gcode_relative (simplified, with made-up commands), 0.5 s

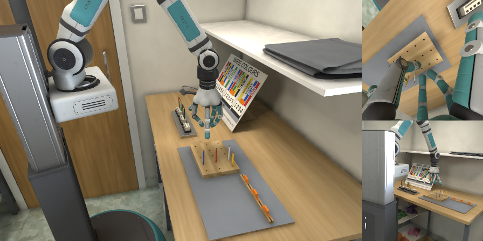R 472 -188 155, 0 1 -100, 97 -23 0, 22, tips 0 -19 146, 113 -37 129, 11 15 147, -11 15 147, -113 -36 129. Base. Camera 23 -912 630, 37 80 -48, 90 -44 -4

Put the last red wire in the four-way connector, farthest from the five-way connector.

G91 G1 X-10.5 Y-76.6 Z-28.7 A0.0 B0.1 C-0.8 S22.3
